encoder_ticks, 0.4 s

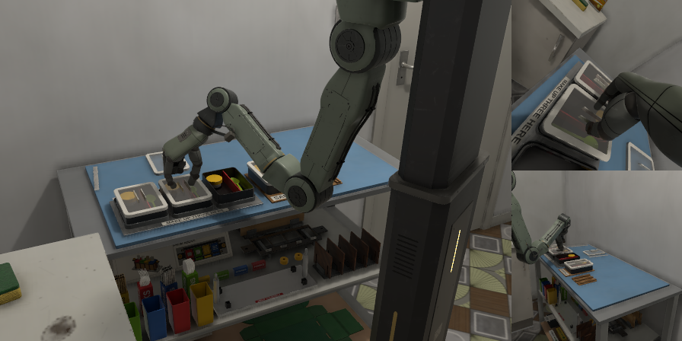R joints 2 11 114 30 -99 -53, 566 88 904, 11 -5 -99, 49 87 1, 18, tips 20 30 149, 20 81 150, 8 52 88, -14 48 80. Torso joints 643. Base. Camera -414 986 1599, 55 -70 -45, -78 -62 1
2075,2176,3346,2393,919,1442,18,20,30,149,20,81,150,8,52,88,-14,48,80,643,0,0,2048

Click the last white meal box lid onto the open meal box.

2090,2238,3350,2408,857,1466,17,20,30,149,20,82,150,7,53,89,-14,49,79,643,0,0,2048
